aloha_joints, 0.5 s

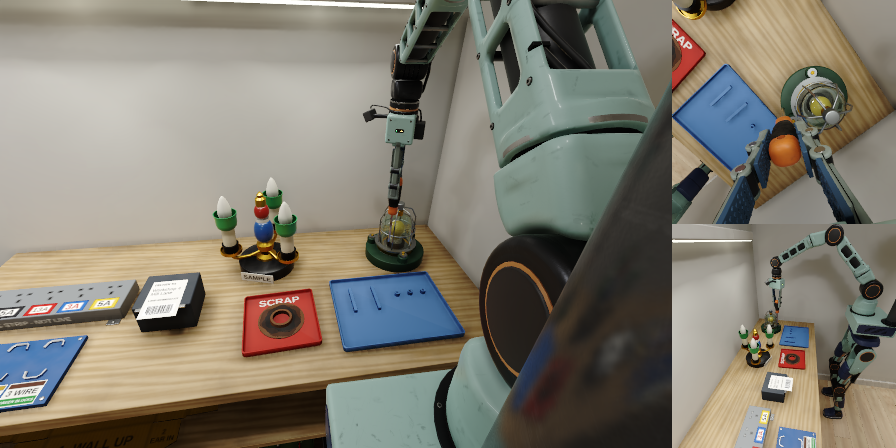R joints 6 41 -1 78 0 61 -73, 610 -67 258, 0 -1 -100, 91 -40 0, 31. Torso joints 455. Base. Camera -87 187 580, 85 -13 -51, -14 -99 2
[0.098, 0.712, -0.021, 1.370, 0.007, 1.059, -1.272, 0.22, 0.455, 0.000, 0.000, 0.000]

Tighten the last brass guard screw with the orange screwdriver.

[0.276, 0.679, 0.171, 1.439, -0.130, 1.027, -2.045, 0.00, 0.455, 0.000, 0.000, 0.000]
